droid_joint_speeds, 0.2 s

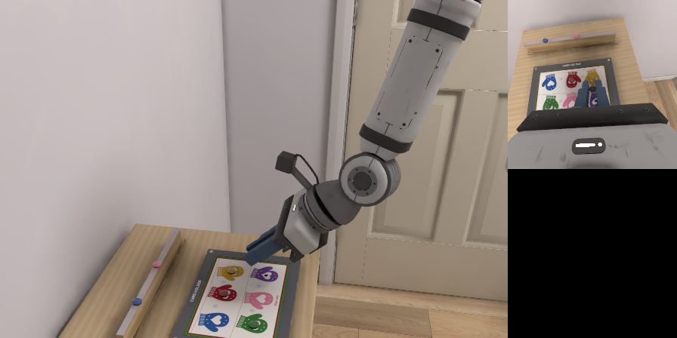R joints -23 49 110 56 -32 156, 674 159 57, 71 -17 -69, -23 -97 0, 12. Torso joints 536. Camera 683 790 548, -1 -88 -48, -100 2 -1

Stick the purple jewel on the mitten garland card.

[0.01, 0.03, 0.07, -0.14, -0.06, 0.16, 1.00, 0.000]
